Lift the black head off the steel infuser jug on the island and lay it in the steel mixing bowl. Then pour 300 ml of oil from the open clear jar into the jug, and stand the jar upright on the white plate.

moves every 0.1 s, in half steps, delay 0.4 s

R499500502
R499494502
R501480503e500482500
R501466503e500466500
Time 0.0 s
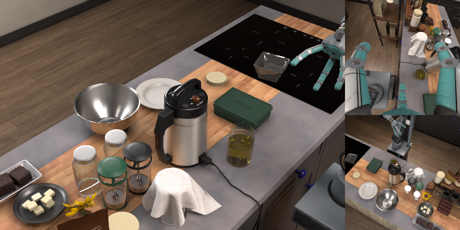C539 R607695536443561445449526582142t500418647i571541647m429541647e678683505

R501462503e501458498
R499472502e501468498
hold
R499494502
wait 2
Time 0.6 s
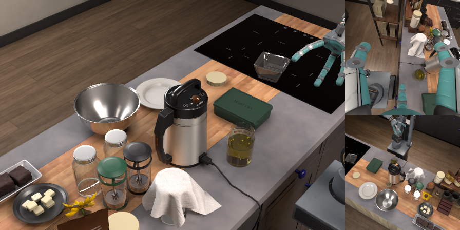C539 R607690536443561445449526582142t500418647i571541647m429541647e678678505

hold
R494502510t500511500i491495500m509495500
R488508521t500512500i490494500m510494500
R473518540503502502500t500511500i491495500m509495500
R460526558t500507499i491495499m509495499
R446536578505504503500t500506500i491495500m509495500
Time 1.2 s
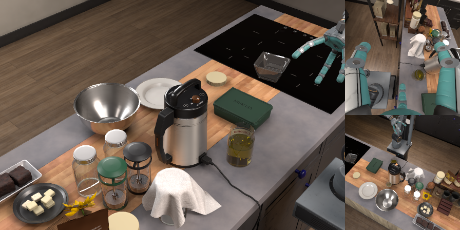C539 R607689536443561445449526582142t500418647i570541647m430541647e678676505

R435542594507504504500t500505500i491495500m509495500
R430546603509506505500t500506500i490494500m510494500
R426548605509506505500t500507500i490494500m510494500
R426550605509506505500t500508500i490494500m510494500
R426550605509506505500t500508500i490494500m510494500
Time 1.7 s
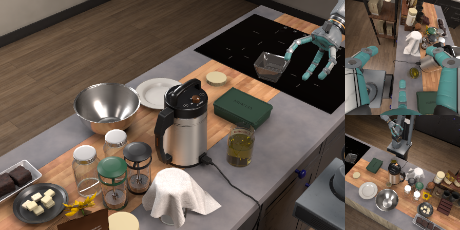C539 R599694547442562447449524583111t500435647i554531647m446531647e675674512

R428548606510506503500t500508500i490494500m510494500
R428550606510504503500t500508500i489494500m511494500
R426550605509504505500t500508500i490494500m510494500
R425550602509506505500t500511500i495497500m505497500
R423552599509506505500t500512500i496498500m504498500
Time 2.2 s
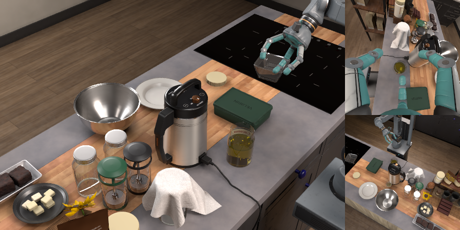C539 R582705569438563453452517586082t500446647i540523647m460523647e664671531

R420552595509506505500t500512500
R416556590509506505500t500507498i488493496m512493496
R412558585509506505500t500504500i499500500m501500500
R406560575509506505500m498501500
R403562569510506506500
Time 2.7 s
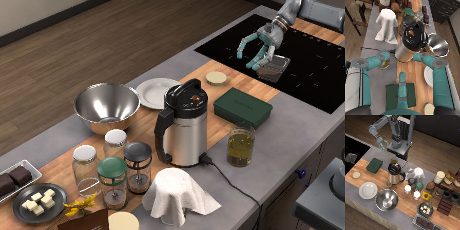C539 R564717591435564458454510588056t500461647i530517647m470517647e651673551

R399564560510506506500
R396566553509506505500
R392568544509504505500i501500500
R390568536509504505500
R388568526509504505500
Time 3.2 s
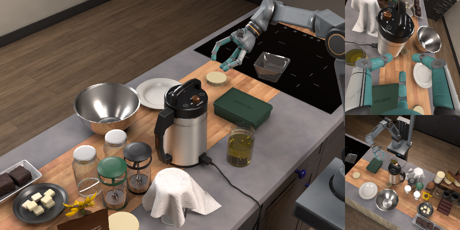C539 R543731609432564465457503590049t500467647i528516647m472516646e636681568

R386570518509506505500
R387570509506506506500
R386570502506504506500
R387568493506504506500
R388566486507504504500
